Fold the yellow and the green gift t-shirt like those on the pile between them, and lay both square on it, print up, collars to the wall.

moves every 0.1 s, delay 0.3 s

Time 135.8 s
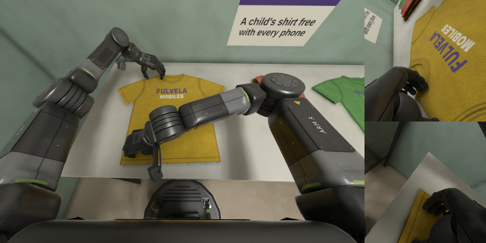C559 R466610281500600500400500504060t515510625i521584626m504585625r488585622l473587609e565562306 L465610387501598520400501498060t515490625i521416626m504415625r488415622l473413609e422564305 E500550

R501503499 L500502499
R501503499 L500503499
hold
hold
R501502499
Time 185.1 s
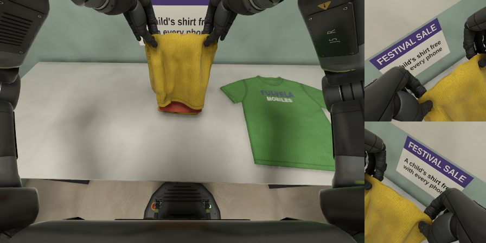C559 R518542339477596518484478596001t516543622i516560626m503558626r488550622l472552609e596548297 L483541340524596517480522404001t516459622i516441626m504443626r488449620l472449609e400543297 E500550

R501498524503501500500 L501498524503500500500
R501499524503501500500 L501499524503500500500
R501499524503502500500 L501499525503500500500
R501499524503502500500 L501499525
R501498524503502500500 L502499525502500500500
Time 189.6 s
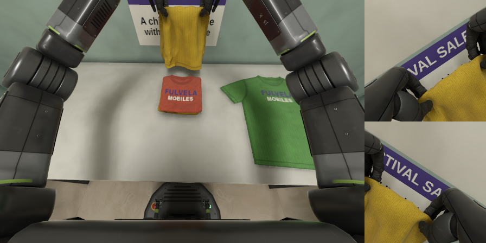C559 R521545397480590538492460591001t515543621i516561626m503558626r488550622l472552609e580548304 L487545399524590536482541410001t516458622i516441626m504443626r488449620l472449609e423546307 E500550

R500503494501500500500 L499503494
R499507490 L498507489
R498510488 L497510487e487507496
R498509487 L498509487
R499510487 L498509486
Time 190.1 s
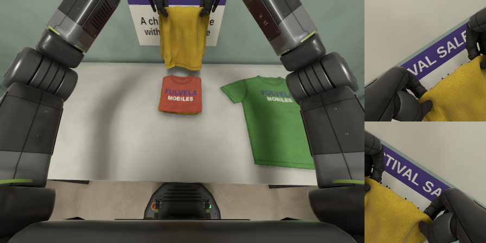C559 R521547395480590539492459591001t515543621i516561626m503558626r488550622l472552609e582550303 L487547397524590536482541410001t516458622i516441626m504443626r488449620l472449609e421548306 E500550

R499508487 L498509486
R499508486 L498508486
R499507485e505511497 L498507486
R500507485 L499506485
R500507485 L499506484
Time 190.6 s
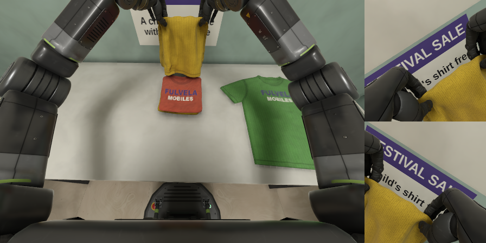C559 R520552389480590539492459591001t515543621i516561626m503558626r488550622l472552609e586554301 L486552391524590536482541411001t516458622i516441626m504443626r488449620l472449609e414551304 E500550

R500506484 L500507484
R500507484 L500507485
R500507485 L499507485
R500508486 L499508486
R499509487 L499509487
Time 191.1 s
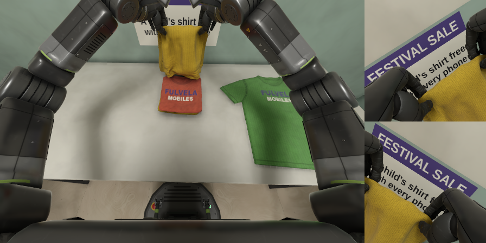C559 R520557382480590539492459591001t515543621i516561626m503558626r488550622l472552609e590559299 L485556383524590536482541411001t516458622i516441626m504443626r488449620l472449609e410555302 E500550

R500510487 L499510487499500500500
R500510487499500501500 L499510487
R500511487 L499510487
R500510487 L500510486
R500510487 L500511486
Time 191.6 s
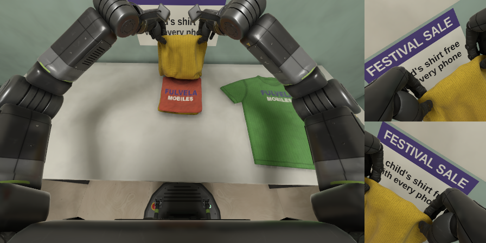C559 R519561376480590539492459591001t515543621i516561626m503558626r488550622l472552609e593563297 L485561378525590536482540410001t516458622i516441626m504443626r488449620l472449609e406559299 E500550

R500510487 L499510487499500500500e493503495
R499510486499500500500 L499510487
R500510486 L500509487
R500510487 L500510487
R500510488 L499510487
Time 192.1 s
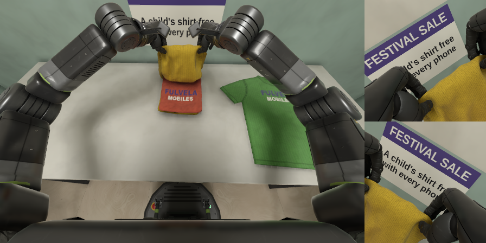C559 R519567370479590538492460591001t515543621i516561626m503558626r488550622l472552609e596566295 L484567371524591535482540410001t516458622i516441626m504443626r488449620l472449609e402562297 E500550

R499510487 L499510487499500500500
R500510487499499500500 L499510487
R500510487 L499510487
R500510487 L499510487
R500510487 L500510487
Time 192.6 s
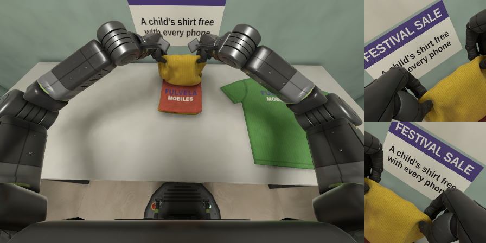C559 R519574363479590537492460591001t515543621i516561626m503558626r488550622l472552609e599570292 L484573364525591534482539410001t516458622i516441626m504443626r488449620l472449609e399565294 E500550

R500510487 L500510487499500500500
R500510487499500500500 L500510487
R500510487 L499510486
R500509487 L499510486
R499509487 L499509487
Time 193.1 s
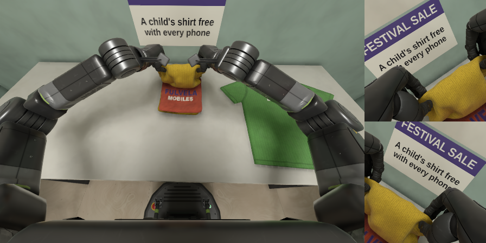C559 R518579357478591536491461592001t515543621i516561626m503558626r488550622l472552609e601573290 L484579359525591533482538409001t516458622i516441626m504443626r488449620l472449609e397569292 E500550

R499509486499500500500e501509496 L500509487499501500500
R500509486 L500508487
R500509487 L500509487e495502495
R500509487 L499509487
R500510487 L499509487499500500500
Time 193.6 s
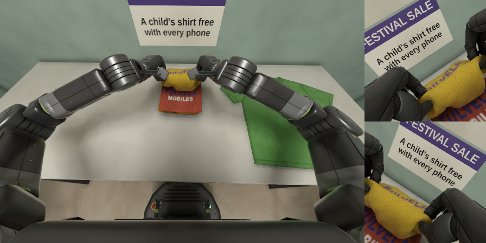C559 R518585350478591535491463592001t515543621i516561626m503558626r488550622l472552609e602577287 L484585352525591532481537409001t516458622i516441626m504443626r488449620l472449609e394572289 E500550

R499509487499500499500 L500509487
R499509487 L500509487
R499509487 L500509487
R500509487 L500509487
R500509487 L500509487499500501500
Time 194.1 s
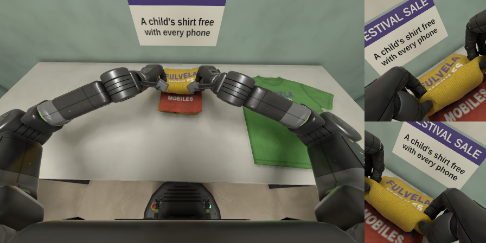C559 R517590344479592534491463593001t515543621i516561626m503558626r488550622l472552609e603580285 L483590345525592531481536409001t516458622i516441626m504443626r488449620l472449609e392574286 E500550

R500509487499500500500 L499509487
R500509487 L499509487
R500509487499500500500 L499509487
R499509487 L500509487499500500500
R499509488 L500509487
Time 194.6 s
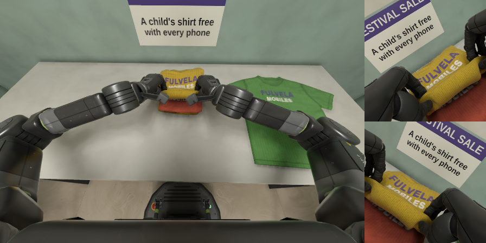C559 R517595338479592534491464593001t515543621i516561626m503558626r488550622l472552609e604583283 L483595340524592531480536409001t516458622i516441626m504443626r488449620l472449609e391577283 E500550

R500506492 L500506491m500512495
hold
hold
R500500499 Lt503472486
hold
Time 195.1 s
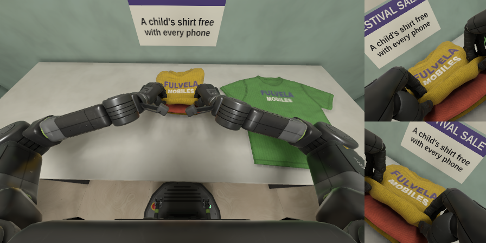C559 R517599334479592533491464593001t516543622i516561626m503558626r488550622l472552609e605585281 L483598335525592530480535409002t516459622i516441626m503443626r488449620l472449609e390579282 E500550

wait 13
R500498498497500500500 L500499498
R500496496496500500500 L500498496
R500495494496500500500 L500498495
R500496493497500500500 L499498494
R500497495
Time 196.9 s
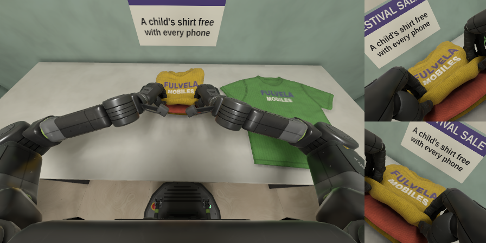C559 R517599333479593531491466594001t516543622i516561626m503558626r488550622l472552609e605584282 L483598334524592530480535408001t516458623i516441626m503443626r488449620l472449609e390579282 E500550

hold
hold
hold
hold
hold
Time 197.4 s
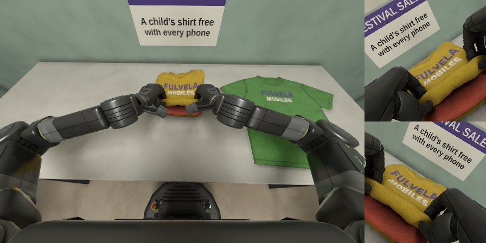C559 R517598331479594528491470595001t515543622i516561626m503558626r488550622l472552609e604584282 L483598333524592530480535408001t516458623i516441626m503443626r488449620l472449609e389579281 E500550

Ri504478492 Li504522491
Rt502516493i504483494m501494497r499505501l499505501 Lt502481491i504518493m501506496r500496501l499495501
Rt500494500i504501498m501508499r499514501l498516502 Lt499504500i503498499m501491499r500484502l498484502
Rt498474503i501517499m501518500r500525501l499525501 Lt497525502i500486499m501482499r500473502l499475501
Rt498470503i501520499m500517500r500526500l500521500 Lt497529502i500481499m501479499l501478500
Rt499474502i500518500m500515500r501516499 L501499499t498526501i500481499
Rt500490500i500507500r501507498l502508499 Lt499511500i500490500r500494499l502491498
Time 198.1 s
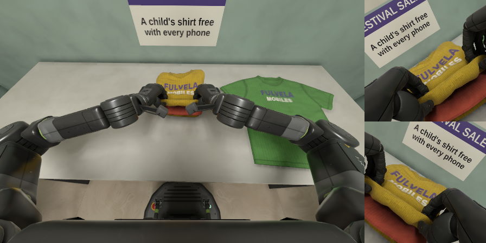C559 R517598331479594528491470595026t516529624i521569626m504570626r487569623l471572611e604584282 L482598333524592530480535408024t516471624i521433626m504431625r487429622l470429611e389579281 E500550

Ri500501500 Lt500503500i500497500
Rt500501500
Rr500501500 Lt500499500l500499500
L500499499t500499500
hold
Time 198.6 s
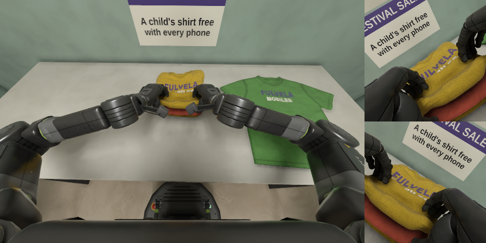C559 R517598331479594528491470595052t515513625i521580625m504580625r488581621l473583609e604584282 L483598333524592530480535408053t515487625i521419625m504420625r487419621l472417609e390579281 E500550

R500499498499500500500 L500499498499500500500
hold
R500498497498500500500 L500498497499500500500
R500498496 L500498496498500500500e499495502
R500497496499500500500 L500497496
R501497496499500500500 L500497496499500500500
R501497496498500500500 L500498496499500500500
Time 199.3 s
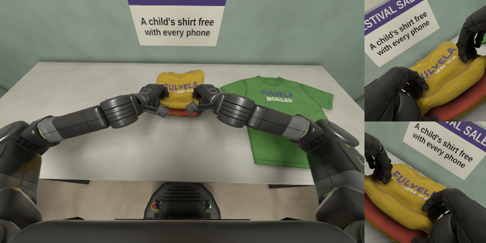C559 R517597330479594526491472596053t515513625i521580625m504580625r488581621l473583609e604583282 L483598332524593527481532407052t515487625i521419625m504420625r487419621l472417609e389578282 E500550

R500497495 L500497495498500500500
R500497495499500500500 L500497495
R500497495499500500500 L501496495499500500500
R500497495498500500500 L501497494499500500500
R500496494 L501496494498500500500
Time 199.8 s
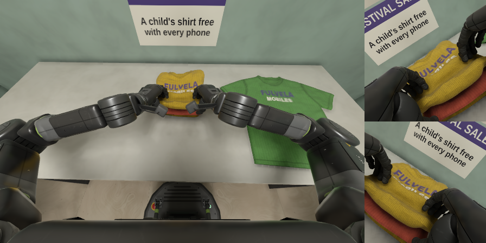C559 R517596328479595523491474596053t515513625i521580625m504580625r488581621l473583609e604583283 L482597330524594525481530407052t515487625i521419625m504420625r487419621l472417609e389577282 E500550

R500495493499500500500 L500495494
R500493493499500500500 L500492493499500500500
R500491492498500500500 L500491492499500500500
R500489492 L500489492498500500500
R500488491499500500500 L500488491
